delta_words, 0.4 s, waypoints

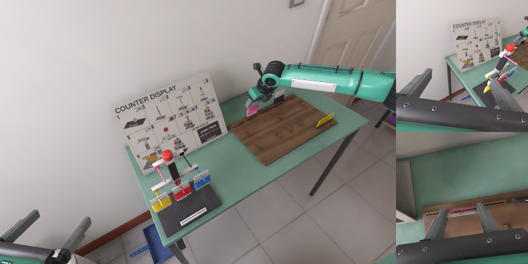R 186 629 728, -20 91 35, 87 0 49, 55. L -341 415 154, 8 40 91, 99 9 -13, 110. Base. Camera 1515, -8 74 67, 99 11 0

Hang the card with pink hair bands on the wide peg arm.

R right 14 up 33 near 63 tipaway 0 close 8 L right 0 tipaway 0 B500500500
